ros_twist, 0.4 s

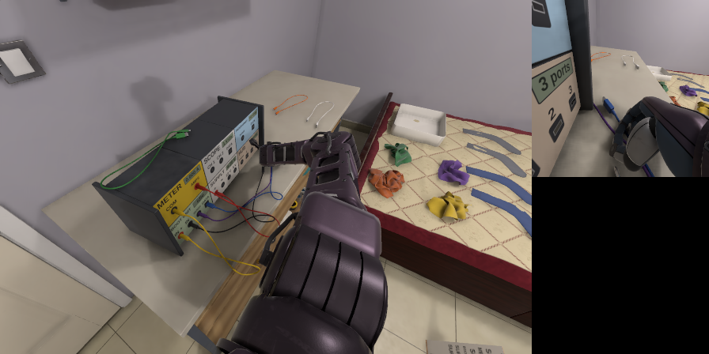R 360 -694 798, 50 -21 -84, -39 -92 0, 0, tips 15 30 90, 17 39 90, 6 37 56, -8 35 50, -18 34 45. Base. Head -65 44. Camera 85 -78 1369, 30 -64 -70, -91 -42 0

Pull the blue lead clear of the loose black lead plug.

twist: {linear: {x: -0.127, y: 0.029, z: 0.000}, angular: {x: -0.01, y: -0.01, z: 0.05}}
gripper: {position: 0.001}
thumb: {thumb_x: 0.000, thumb_y: 0.000, thumb_z: 0.000}
index: {index_x: 0.000, index_y: 0.000, index_z: 0.000}
middle: {middle_x: 0.000, middle_y: 0.000, middle_z: 0.000}
ring: {ring_x: 0.000, ring_y: 0.000, ring_z: 0.000}
little: {little_x: 0.000, little_y: 0.000, little_z: 0.000}
cmd_vel: {linear: {x: 0.000, y: 0.000}, angular: {z: 0.000}}
head: {pan: 0.00, tilt: 0.00}
